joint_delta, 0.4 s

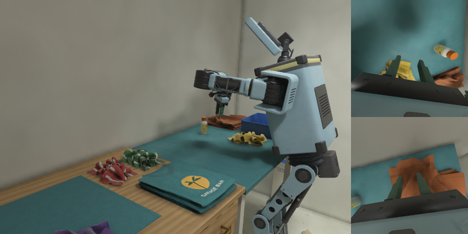R joints 85 46 -62 68 -118 67 19, 676 -411 946, 48 0 -88, 0 -100 0, 36. L joints 115 17 -98 104 86 -79 -37, 443 5 995, 14 -5 -99, 80 -58 15, 46. Torso joints 467. Base. Camera -391 1504 1381, 60 -76 -24, -78 -62 2

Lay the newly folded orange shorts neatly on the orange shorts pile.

R500486497487492493502503 L500500500500500500499500 B500500500
